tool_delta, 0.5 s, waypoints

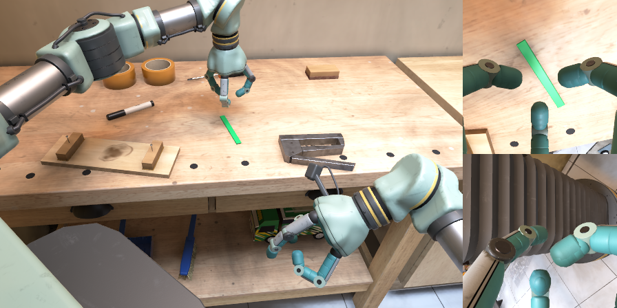R 81 475 317, -82 57 -8, 57 82 6, 10, tips 0 0 147, 17 9 109, -17 10 108. L 3 452 760, 6 99 8, 93 -9 36, 36, tips 0 27 133, 22 -13 132, -22 -13 133. Camera 527, 1 64 76, 100 -2 0

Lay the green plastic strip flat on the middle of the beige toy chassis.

R500500500500500500499t500500500i500500500m500500500 L461478560510494502501t500500500i500500500m500500500
